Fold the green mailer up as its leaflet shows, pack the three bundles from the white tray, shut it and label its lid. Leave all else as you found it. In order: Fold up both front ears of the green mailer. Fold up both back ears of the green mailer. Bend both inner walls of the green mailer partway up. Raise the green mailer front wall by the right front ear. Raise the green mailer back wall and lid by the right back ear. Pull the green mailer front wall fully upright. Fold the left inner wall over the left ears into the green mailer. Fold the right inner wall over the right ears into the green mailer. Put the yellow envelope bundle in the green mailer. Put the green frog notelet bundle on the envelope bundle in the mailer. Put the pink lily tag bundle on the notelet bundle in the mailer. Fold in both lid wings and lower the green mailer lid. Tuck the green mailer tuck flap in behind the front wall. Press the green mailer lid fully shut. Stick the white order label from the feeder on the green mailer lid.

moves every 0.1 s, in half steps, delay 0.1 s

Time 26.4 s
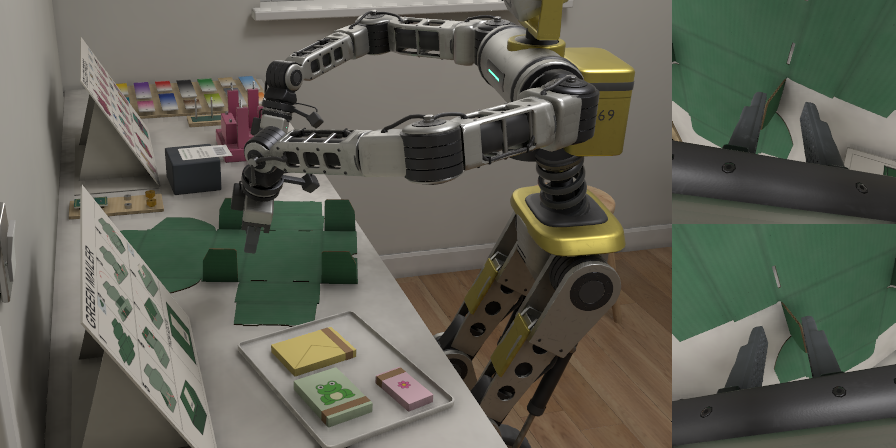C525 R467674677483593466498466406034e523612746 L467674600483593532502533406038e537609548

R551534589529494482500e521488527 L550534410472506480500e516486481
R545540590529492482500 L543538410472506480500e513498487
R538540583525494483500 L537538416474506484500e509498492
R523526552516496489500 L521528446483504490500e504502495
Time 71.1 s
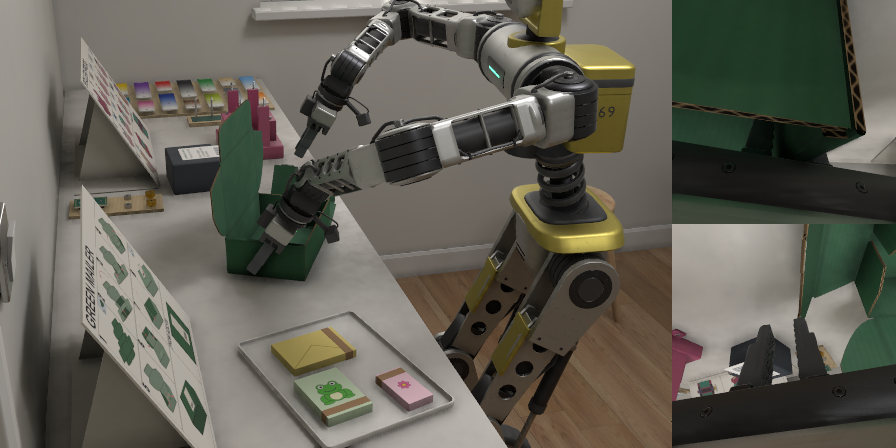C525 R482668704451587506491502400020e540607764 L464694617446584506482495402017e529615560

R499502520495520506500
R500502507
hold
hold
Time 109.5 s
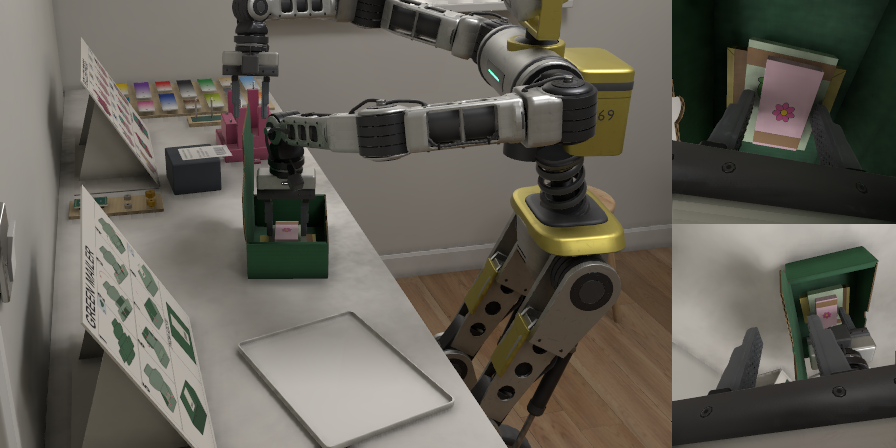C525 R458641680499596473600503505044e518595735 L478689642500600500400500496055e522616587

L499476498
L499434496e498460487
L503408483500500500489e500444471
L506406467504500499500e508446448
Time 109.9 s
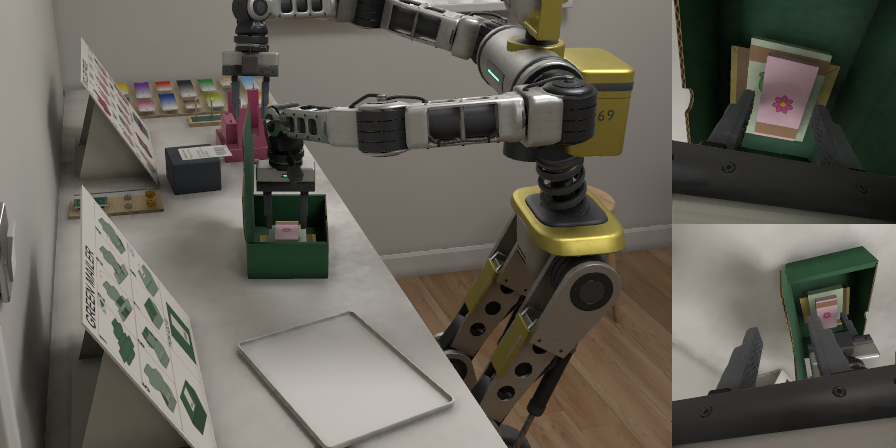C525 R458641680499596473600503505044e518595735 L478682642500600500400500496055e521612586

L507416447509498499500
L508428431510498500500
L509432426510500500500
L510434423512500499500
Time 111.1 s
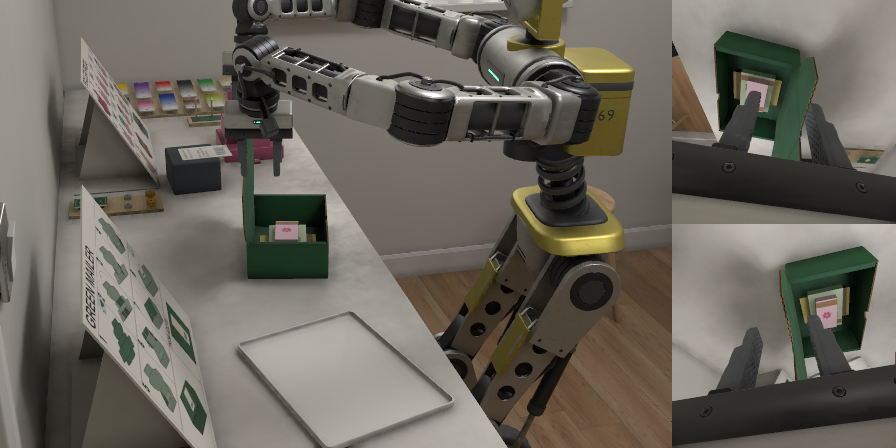C525 R458641680499596473600503505044e518595735 L467641604498597524400500494044e531598557

hold
hold
hold
R505522497501500497500 L505524507499494503500e507502485
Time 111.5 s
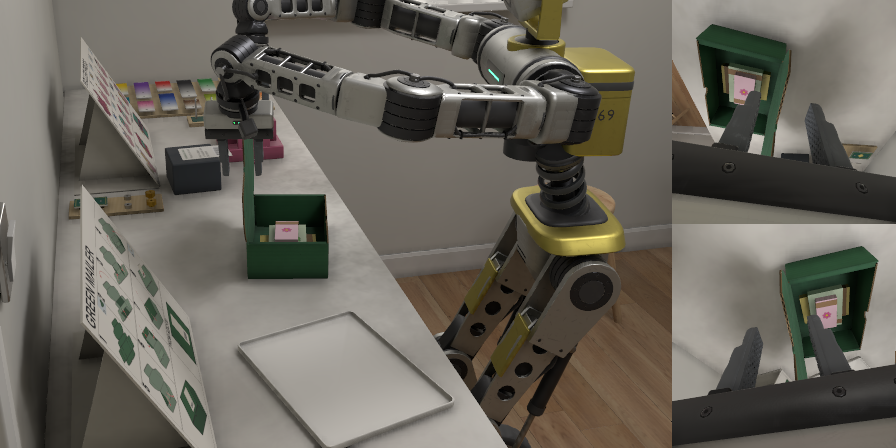C525 R458641680499596473600503505044e518595735 L462641603499597526400500494044e529598562

R509542492 L509544513501490504500
R506548488501502497500 L506548515499492503500
R502542489 L499544513
R500540490500500500500 L498540511
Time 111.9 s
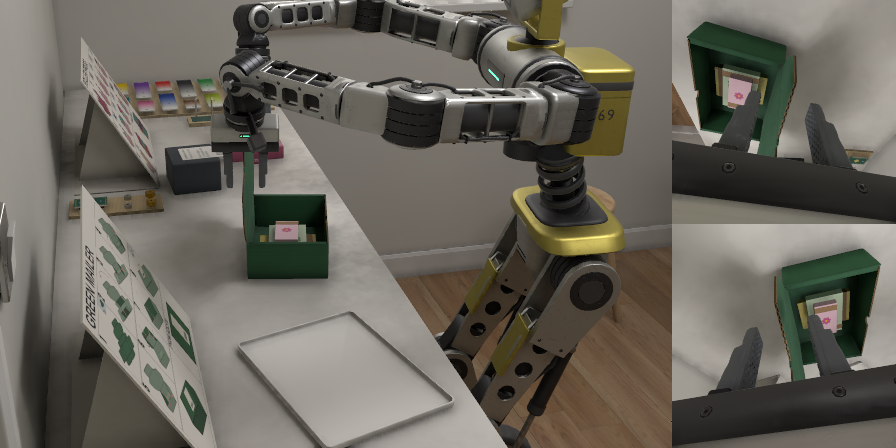C525 R459649678500596474600501504044e517599735 L463649606496597525401498489044e529602559

R500538490 L500538510
R500524493 L500524507
hold
hold
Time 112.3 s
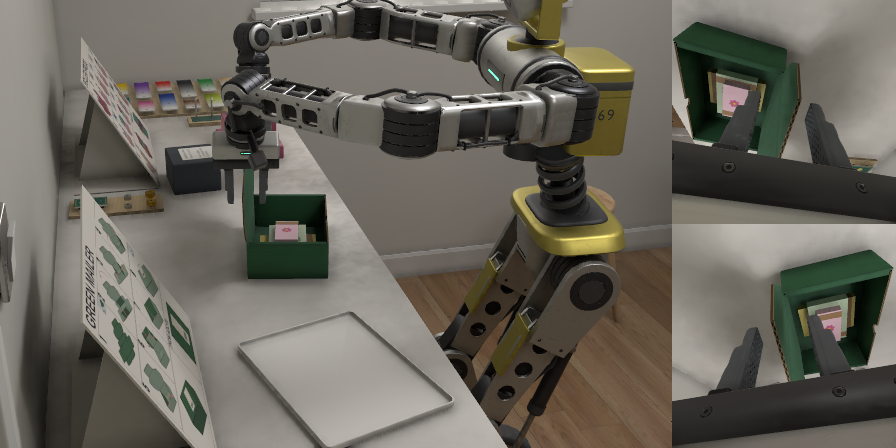C525 R459656676500596474600501504044e517602734 L463656608496597525401498489044e529604560

R501498502500500500460 L500498500500500500460
R501498502500500500460 L500498500500500500460
R500500500500500500460 L500500500500500500470
L500500500
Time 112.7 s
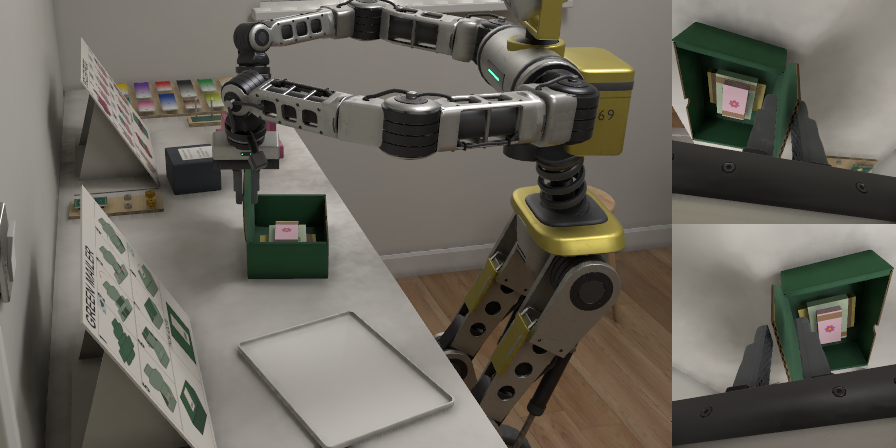C525 R460656676500596474600501504003e517602735 L463656608496597525401498489002e529604560

hold
hold
R502500499500502500500 L500500500501498502500
R506500498500516500500 L503500501501484502500
R512500499500528500500 L508500502501472502500
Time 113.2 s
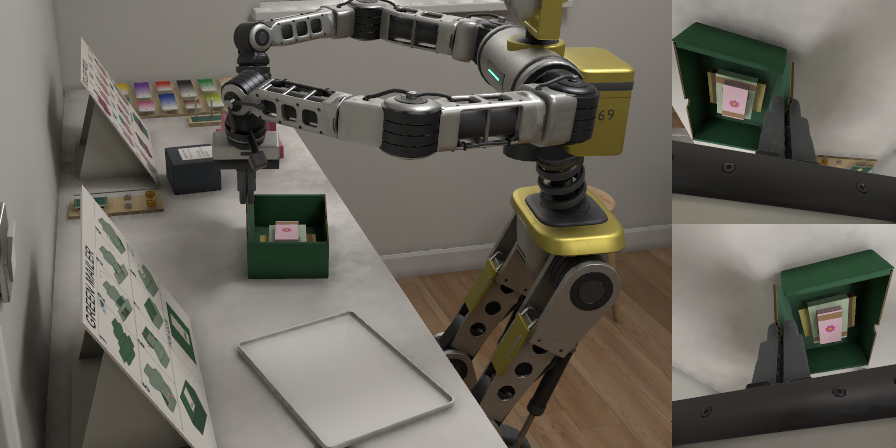C525 R460656676500596474600501503002e517602735 L463656608495597525401498489002e529604560

R513500498499534503500e513488523 L512500504502466503500
R513500498499536503500e513486523 L512500504501464504500e516488477
R513500498499536503500e514486520 L512500504502466503500
R514502495498536504500e512488518 L513500505502466506500
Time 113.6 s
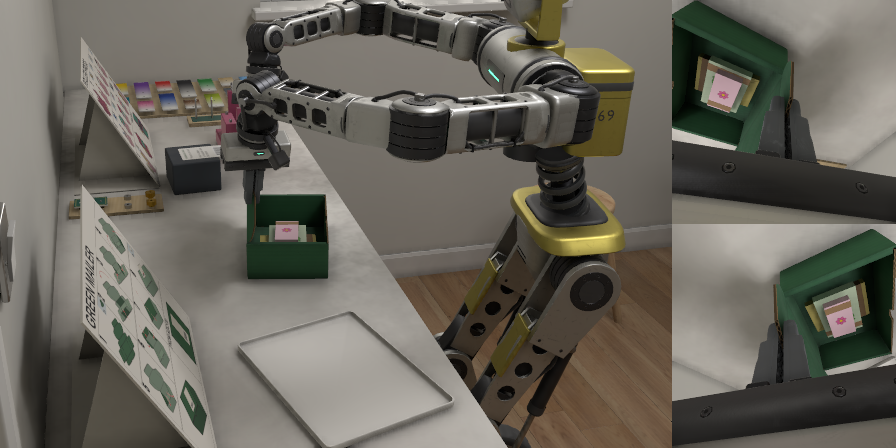C525 R463656676490596474597504476002e520599741 L466656608486596523407496463002e533603554

R514502495498538504500e510490515 L513500505502464506500
R514502495498538504500e509494513 L513502505503464505500
R514502495498536504500 L512502506502466506500
R514502495497536507500 L513502508503466508500
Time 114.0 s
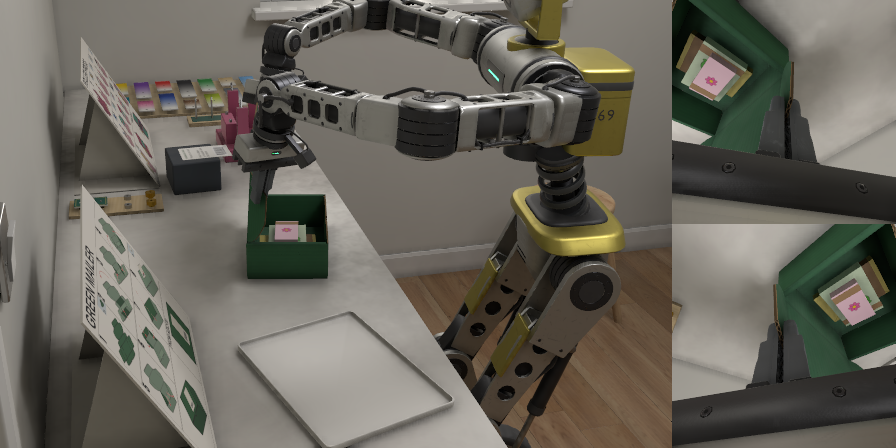C525 R465656675481595476588506453002e522597743 L468656609478595520419493442002e535601551

R514502493497536507500 L513502508503466508500
R514504493496536505500 L513502508505466507500
R513504491495536506500 L513504508505466507500
R513504491495536506500 L511504509506466508500
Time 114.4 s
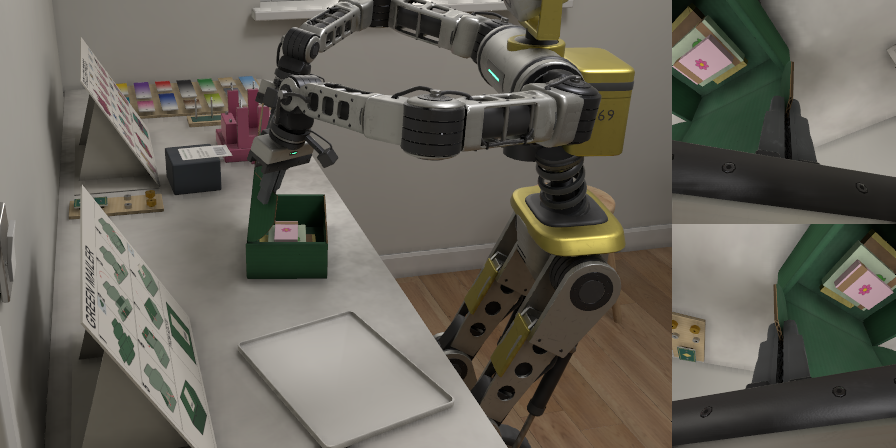C525 R469657674468593481569509428002e524596745 L472657611467593515439491421002e537600548

R513504491495536506500 L511504509506466508500
R513504491493536507500e496492491 L511504509506466508500e499492503
R513506491493536507500 L510504510507466510500
R510506490493534507500 L510504510507466510500
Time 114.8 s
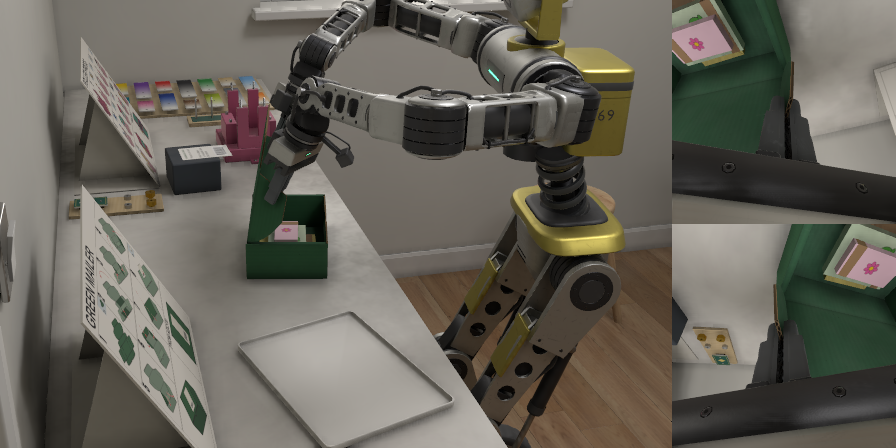C525 R471657673459590486549509413002e523595745 L474658612459591510459491409002e537600548

R510506490493534507500 L510506510507466510500
R510506490491536508500 L510506510507466510500
R510506490490536510500 L510506510510466510500
R509506489490534510500 L508506512510468510500
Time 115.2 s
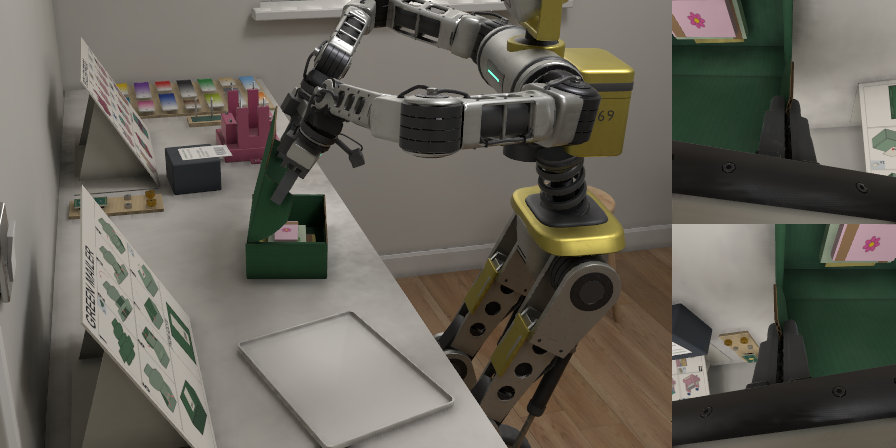C525 R473658671450586492524505403002e522596742 L476659615450587503485494401002e536600550

R509508489488534508500 L507506510510468510500
R509508489488532511500 L508508509511470512500e490506514
R515514494492520520500 L513514505506480523500
R520520498497506531500e493516490 L521520502500492532500
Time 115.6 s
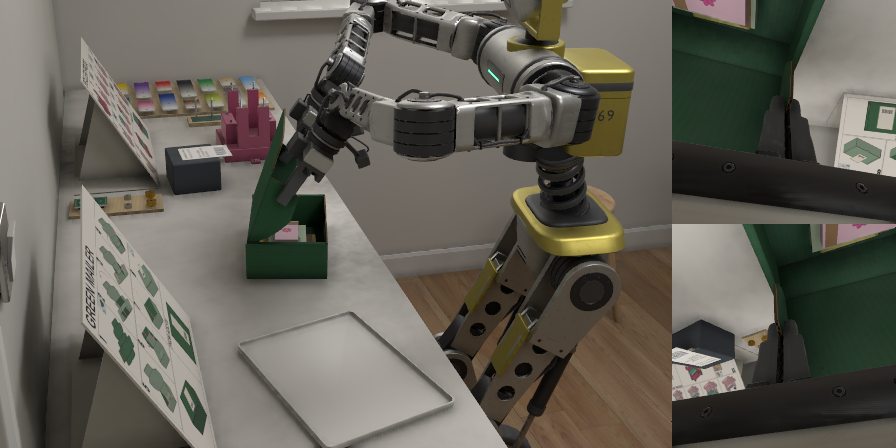C525 R475660668442582499498498400002e519598738 L478660617443582496509502400002e534602552

R523524501499500534500 L523524501499498534500
R520526501499500534500 L520526501499500534500
R519528499499500534500 L519526499498500536500
R517528500499500534500 L517528500498500536500
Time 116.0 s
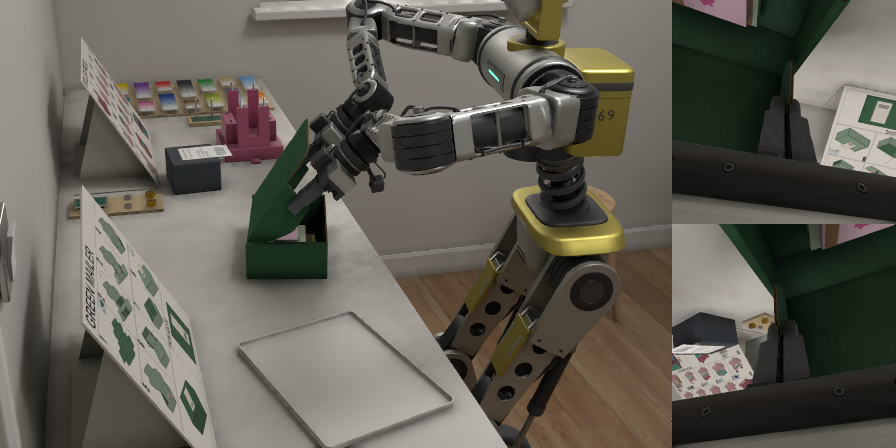C525 R481665668421562499497495400002e517606735 L483666617422562494512505401002e533612552

R516530501499500534500e488546469 L514528500498500536500e494544516
R513530501498500536500 L513530501498500536500e495548521
R510532500498500536500e496566473 L510530500499500534500e497550524
R509530499498500533500e504574481 L508528502501500533500e499548523
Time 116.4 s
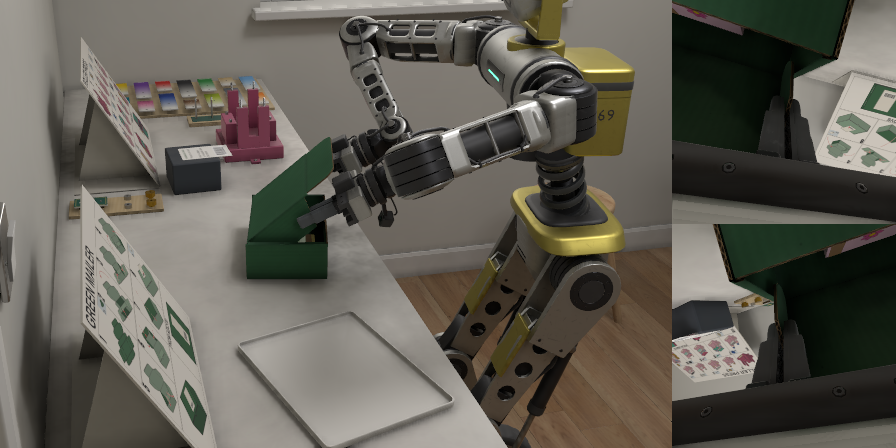C525 R484672668407538498499493400002e515618729 L486672617408538493510506401002e533622556

R504518499499500520500e506548491 L504516502499500520500
L501504502
R500500500 L500498500500500500500
hold
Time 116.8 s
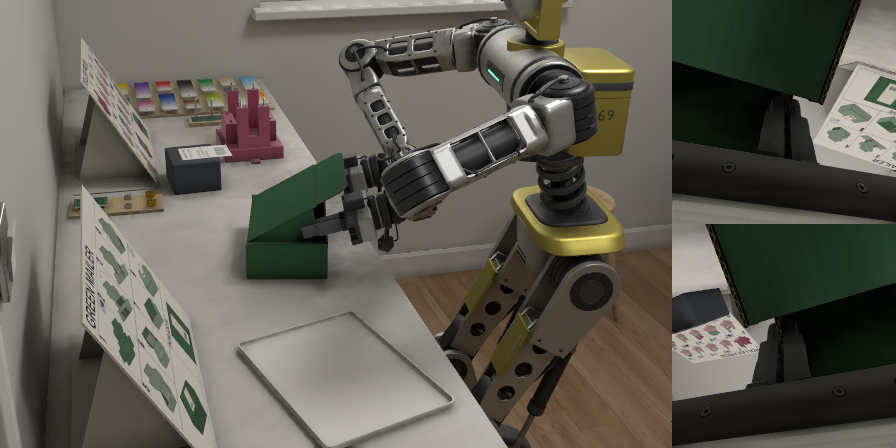C525 R485675668403526498500492400002e516624728 L487675617404526493509507401002e532626558

L498500501500500500522
hold
hold
L500500500
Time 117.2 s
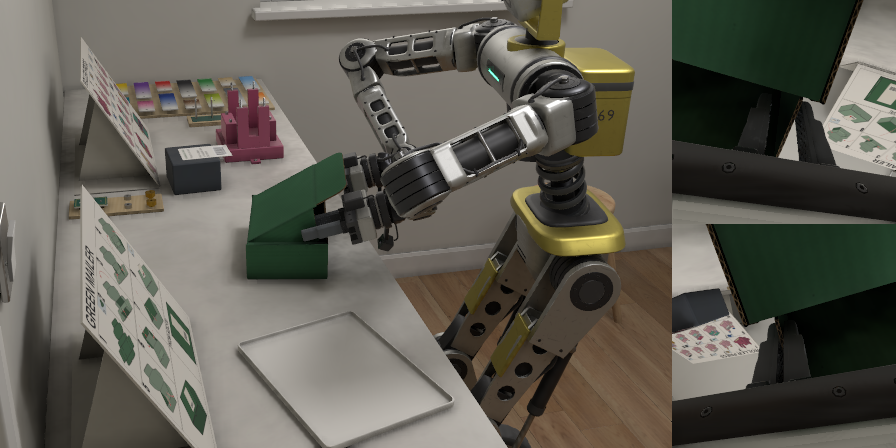C525 R485675668403526498500492400002e516624728 L487675617404526493509507401024e532626558

L506498498
L535490495499502498500e511508485
L561482490497504495500e529524465
L545486481490508485500e535508452
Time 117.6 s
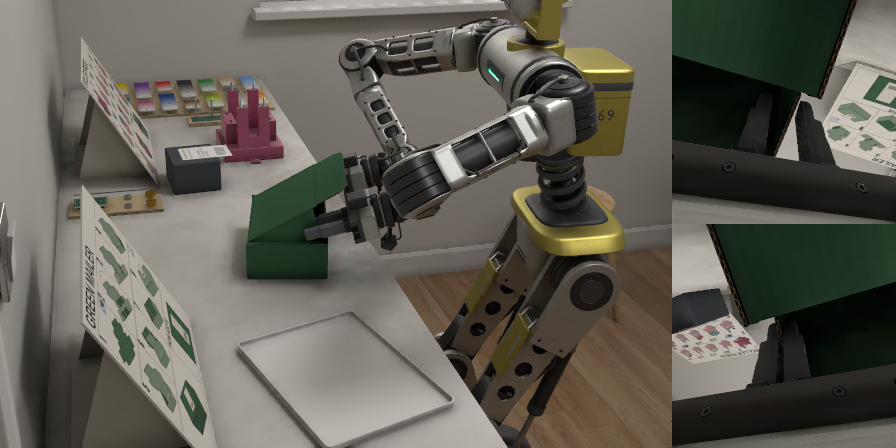C525 R485675668403526498500492400002e516624728 L490674617404527494508507401024e533627557

L515496475482514478500e528476449
L498500470479516476500e523454453
L498500465480516475500e526444450
L497500463480516475500e529442454
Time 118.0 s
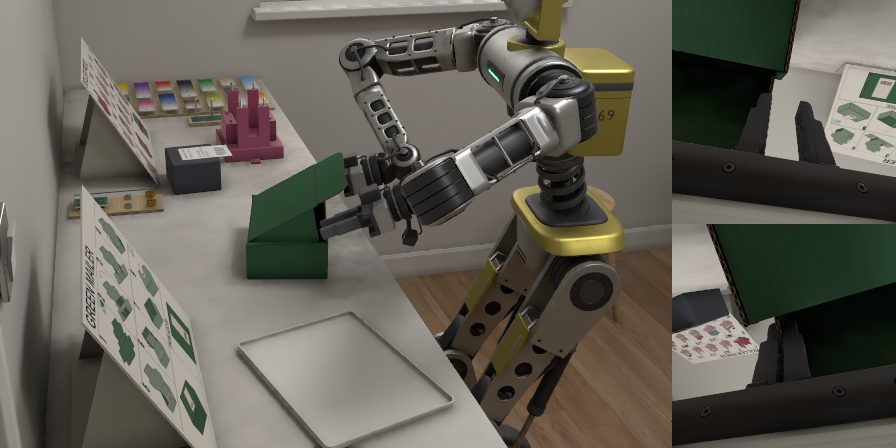C525 R485675668403526498500492400002e516624728 L496673612408540498499495400024e540624546

L498498465480516475500e527440462
L498492470480516475500
L500484476482516474500
L501478484482516474500
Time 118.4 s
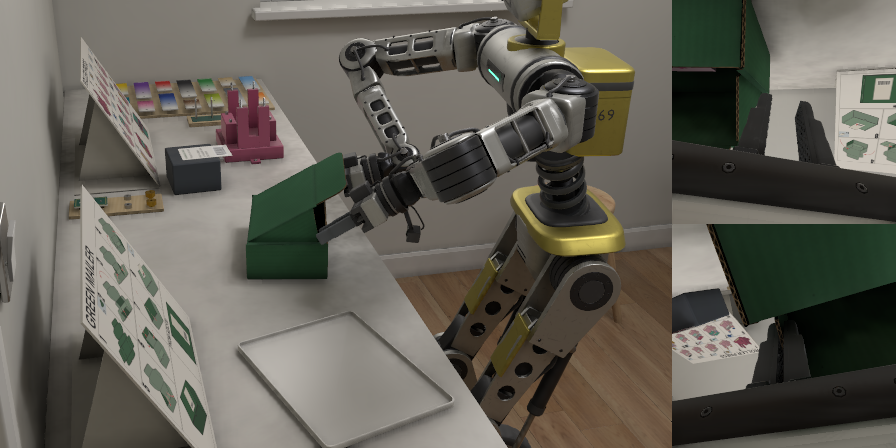C525 R485675668403526498500492400002e516624728 L496672604418557502485482403024e546611538

L502472492480516475500
L503468493479516473500
L504466492479516473500
L504466492479516473500
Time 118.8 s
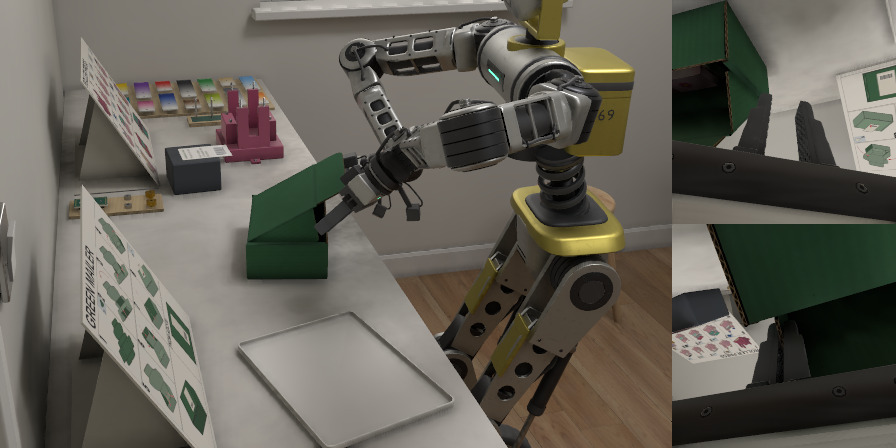C525 R485675668403526498500492400002e516624728 L496665602433574502466472410024e550595536

L505468494480516475510e503444515
L510470500480518478500e500448517
L517472510480520482500e495458521
L526478523480524492500e488466525
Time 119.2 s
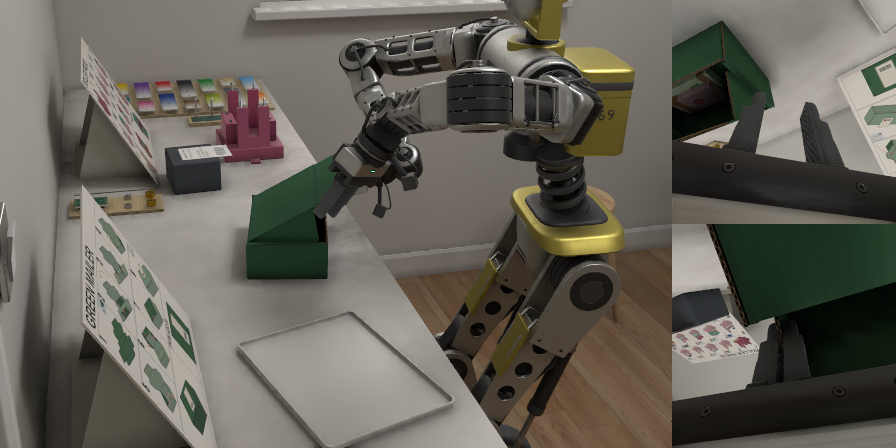C525 R485675668403526498500492400002e516624728 L498658601446584498451467419034e550586539

L532482536480528499500
L535484544480530502500
L535484544481530504500
L535484544481530504500
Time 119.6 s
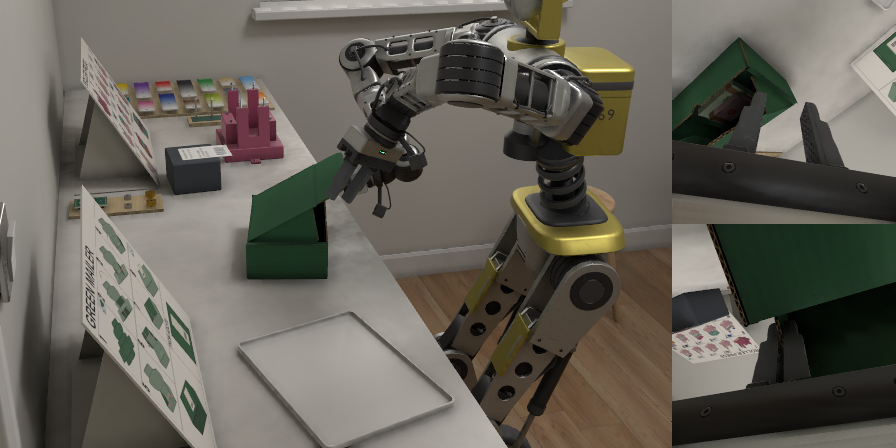C525 R485675668403526498500492400002e516624728 L505653609447585496434456439034e545578547

L536484546481530504500
L528488548481530504500
L518494551480530502500
L504502555480530502500e473480570
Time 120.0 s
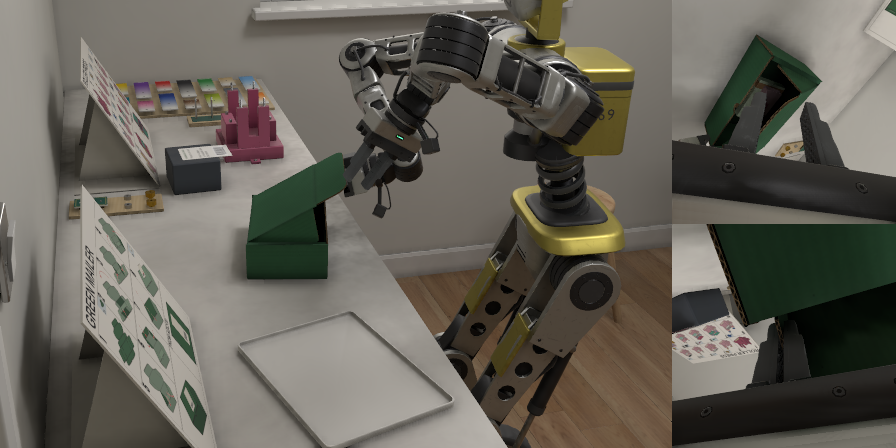C525 R485675668403526498500492400002e516624728 L512650620444583496424446464034e540572559

L495506559482530502500e474486571
L490508560482530502500e475492570
L491508554482528502500
L495506535489516502500
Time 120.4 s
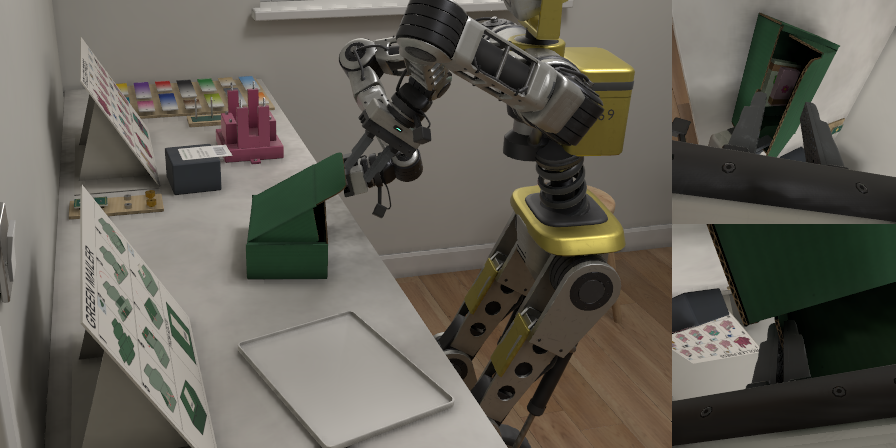C525 R485675668403526498500492400002e516624728 L511651631442581496420442487034e535570571

hold
hold
L500500500500500500500
L500500500
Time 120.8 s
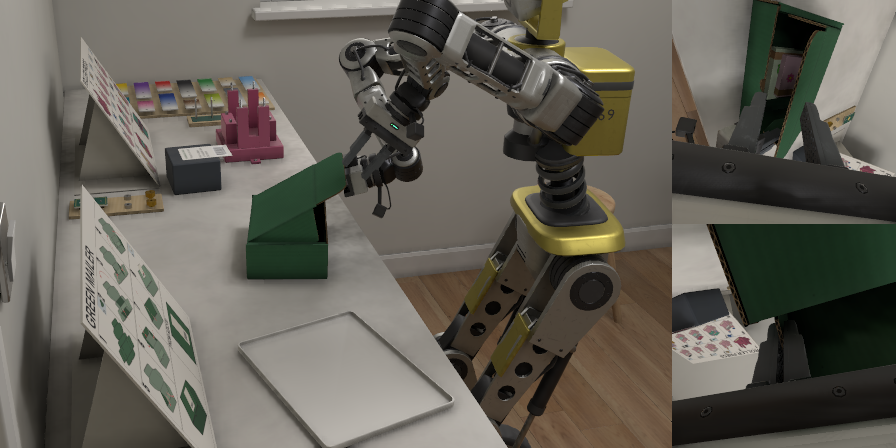C525 R485675668403526498500492400002e516624728 L510652635441580497420441495034e534570577

L494504499501500502500
L473522497500502510500
L454540497499502520500
L467536498499502520500
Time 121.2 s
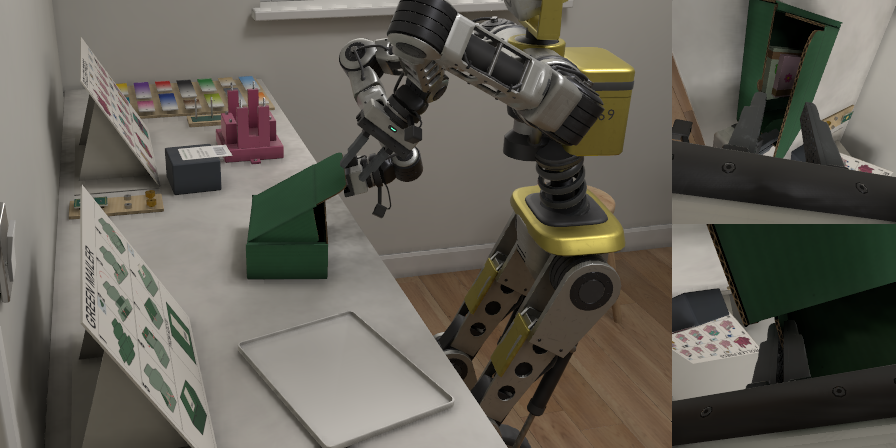C525 R485675668403526498500492400002e516624728 L508654635438579497422438496034e533571577

R500502500500500500522 L493522500499500516500
hold
R500500500
hold
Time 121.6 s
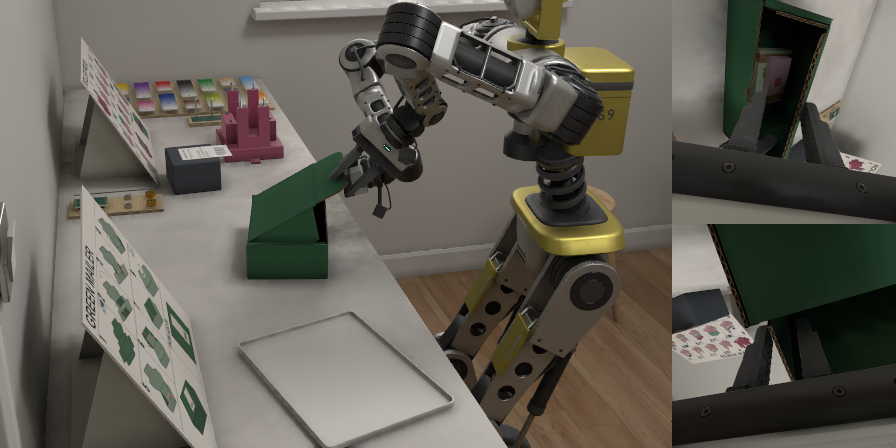C525 R485675669403526498500492400024e516624728 L504659635430571496429429497035e529576582

R506496501
R535488508499500498500e514522520 L500502500501500502500
R559482518498498494500e530538547
R537484547499494484500e549512592
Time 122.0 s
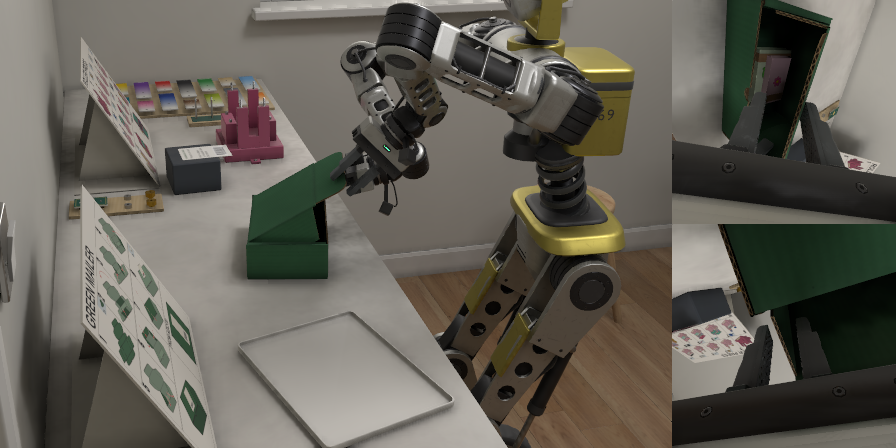C525 R490673670404528498500492400024e517626730 L504659635429570497430429497035e529576582

R498488567497488475500e563462624
R470484559497486471500e561426613
R457474537497486468500
R443464512497484468500 L502500499
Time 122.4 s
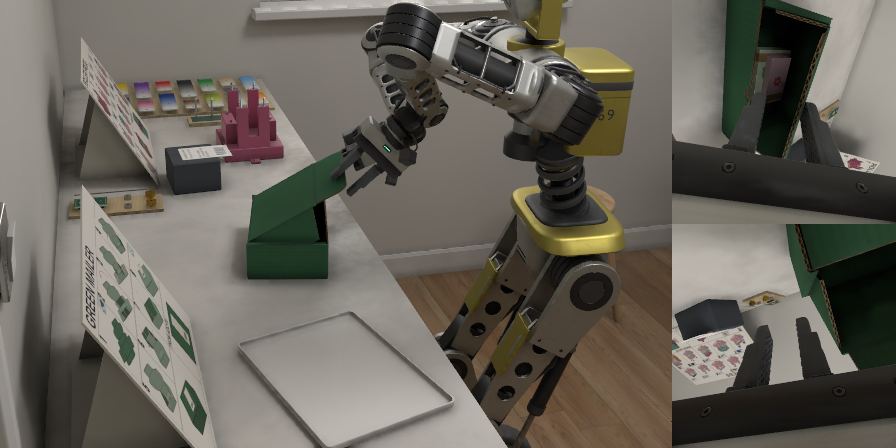C525 R489670682411545489507490401024e529620752 L504659635429570497430429497035e529576582

R434458499496484469500
R432454493496486469500
R432456489496486469520e497432492 L500500500
R438466477495486467500e481442476
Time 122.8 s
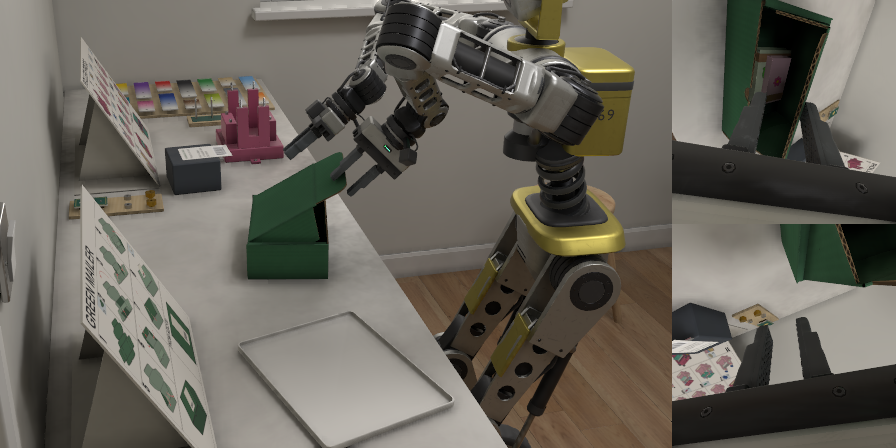C525 R474660682426564479515485402024e535605760 L504659635429570497430429497035e529576582

R447482461496486466500e466454458
R458504442497486468500
R465520425497486468500
R469528417496486469500
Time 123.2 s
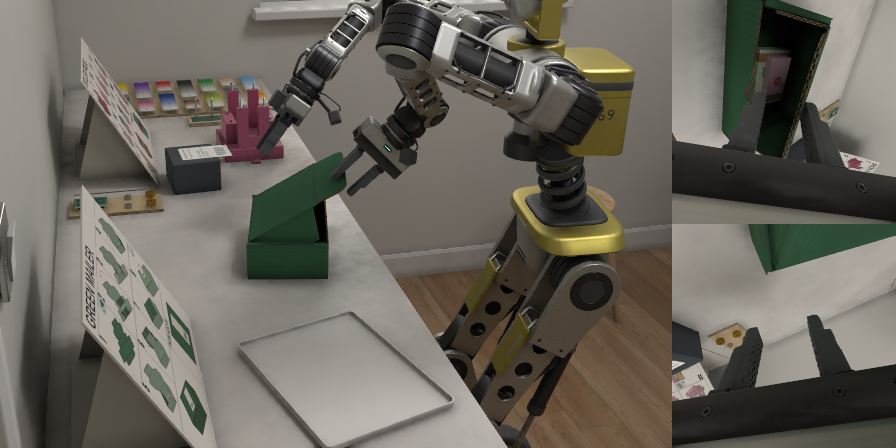C525 R462658669449580469521477405044e524595746 L504659635429570497430429497034e529576582

R471528418496484469500 L502504499500500500491
R470526421497484468500 L512528499499500503500
R474524420496486469500 L523554501499500506500
R487530417496486469500 L523564501500500507500e476552546
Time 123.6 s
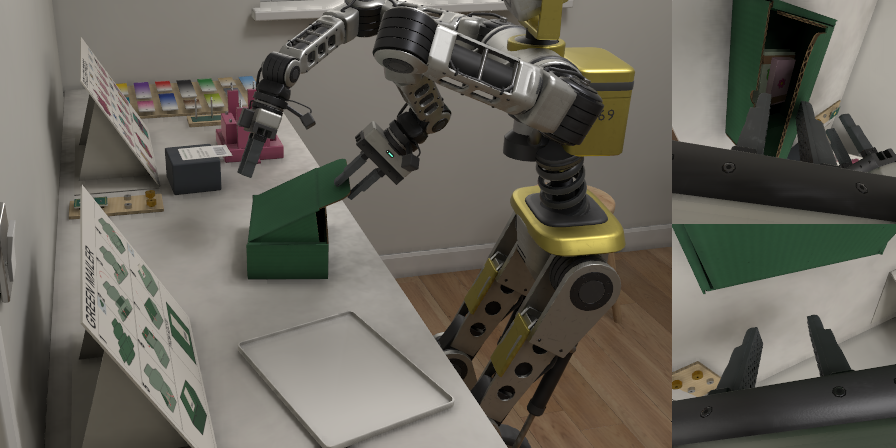C525 R456664651474589462525468409044e514601727 L507665635427569496431427497026e526581586

R498534416496486469500 L518564502501500509500e478556546
R505536416497486471500 L513560501500500510500e482558544
R509534421496488473500 L507552500498500508500
R506520452498492482500 L504530499
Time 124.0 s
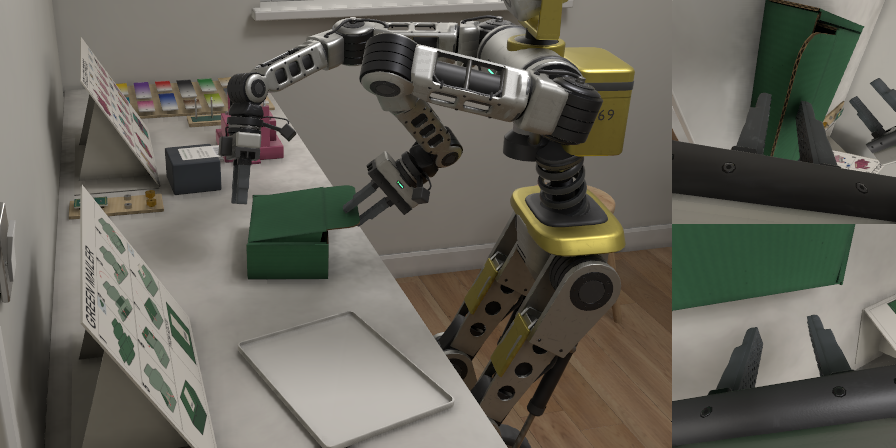C525 R456671634497591458527461412044e510609709 L509677635423564496436423497026e523590593

R500506486
hold
R499500503
hold
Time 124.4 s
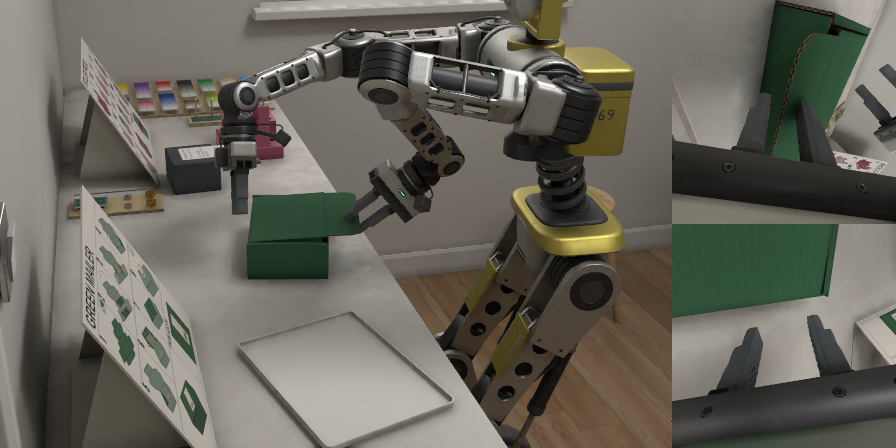C525 R457673630502591458527459413044e510612700 L510679635422563496437422497026e522594595

hold
R504528502500502500500
R507552503
R512544504500502500500
